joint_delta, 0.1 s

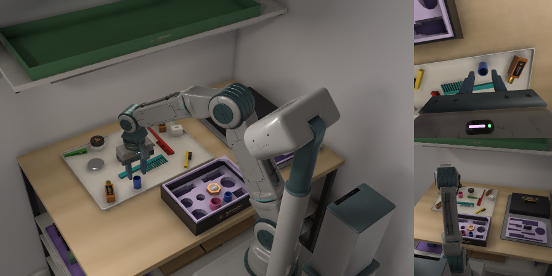R joints -13 25 11 99 -5 57 30, 530 184 69, 0 0 -100, 7 100 0, 39. Torso joints 355. Base. Camera -473 721 1145, 60 -49 -63, -61 -79 4

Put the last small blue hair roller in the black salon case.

R499509498508498483502500 B500500500
